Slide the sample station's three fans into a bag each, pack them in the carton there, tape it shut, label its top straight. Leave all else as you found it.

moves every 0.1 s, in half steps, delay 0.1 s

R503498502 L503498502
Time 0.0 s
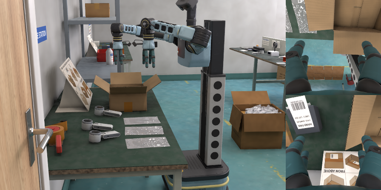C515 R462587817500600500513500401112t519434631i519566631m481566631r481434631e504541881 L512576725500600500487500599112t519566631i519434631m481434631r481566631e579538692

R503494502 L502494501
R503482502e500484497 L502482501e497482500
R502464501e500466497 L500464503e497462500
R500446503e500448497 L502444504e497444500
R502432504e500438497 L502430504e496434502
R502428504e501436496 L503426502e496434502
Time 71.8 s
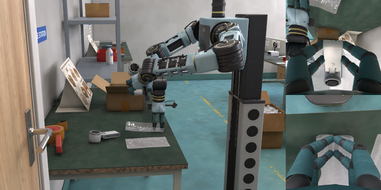C515 R522643646499600500505500400000t518494631i519507631m481507632r481493631e523563718 L497587615476553581404501472031t518523630i519476631m481475631r481522631e576540534

hold
R500492503
R500478503t502526483i500463471m500461469r500539469
R500466503t502522487i500468477m500465475r500535475
R503456502t502520489i500471481m500469479r500532479
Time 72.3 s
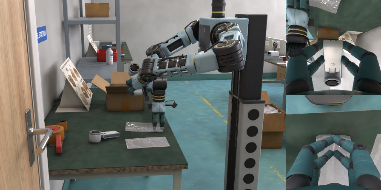C515 R522641646498600500505500400000t517495630i519506631m481507632r481493632e522563719 L497587615476553581404501472031t518523630i519476631m481475631r481522631e576540534

R503444502t502518491i500473484m500471482r500529482
R502434501t502516492i500475486m500473484r500527484
R496424502498502499500i500477486m500475485r500526485
R489418504498506496500t501515492i500477487m500476486r500525486
R477412507493516489500t501514493i500478488m500476487r500524487
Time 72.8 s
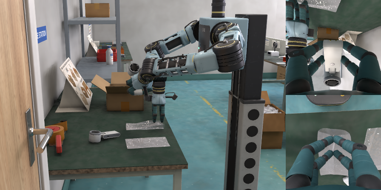C515 R521629646498600500504500400000t518494631i519507631m481507632r481492632e520558721 L497587615476553581404501472031t518523630i519476631m481475631r481522631e576540534

R464410510490526484500m500477487r500523487
R452410513486534479500i500479488
R448410515483538476500e495472542
R443410514481538475500t500513493i500479489m500478488r500522488e496472540
R443412514481538475500i500480489
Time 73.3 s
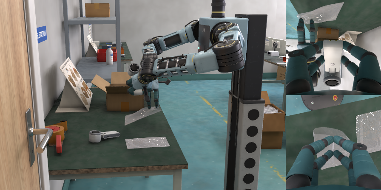C515 R514612647509599491485492401000t518494631i519507631m481507632r481492632e518552729 L497587615476553581404501472031t518523630i519476631m481475631r481522631e576540534

R442418515483540474500
R442424515483540474500
R449440513481542475500
R460456512481542475500
R469470511481542475500
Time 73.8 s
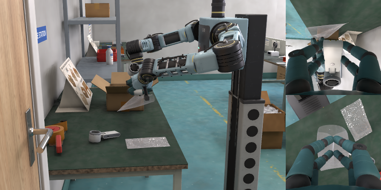C515 R502596649522594473454485412000t518494631i519507631m481507632r481492632e519550735 L497587615476553581404501472031t518523630i519476631m481475631r481522631e576540534

R471476510481542475500
R471480510481542475500
R471482510480542474500
R471482510480540474500
R470484509480540474500
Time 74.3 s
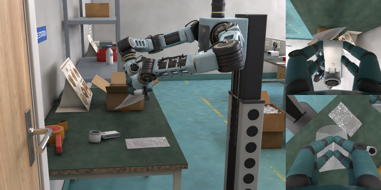C515 R497592650527586456431485429000t518494631i519507631m481507632r481492632e522552741 L497587615476553581404501472031t518523630i519476631m481475631r481522631e576540534

R470482509481542475500
R471484510481542475500
R471482510481542475500e515508527
R471484510481542475500
R471484510481542475500
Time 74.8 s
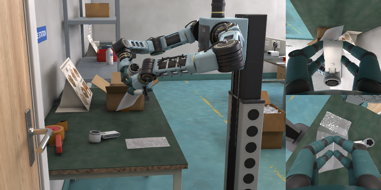C515 R491589652526574438412492452000t518494631i519506631m481507632r481492632e525555745 L497587615476553581404501472031t518523630i519476631m481475631r481522631e576540534

R473484509481540475500
R481488508486528482500
hold
hold
hold
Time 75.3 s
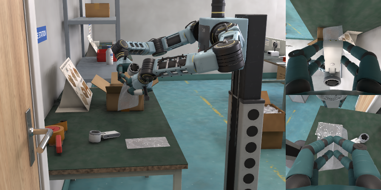C515 R486586653522564427404500472000t518494631i519506631m481507632r481492632e527556748 L497587615476553581404501472031t518523630i519476631m481475631r481522631e576540534

hold
hold
hold
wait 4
L502502504
L495518516509500502500
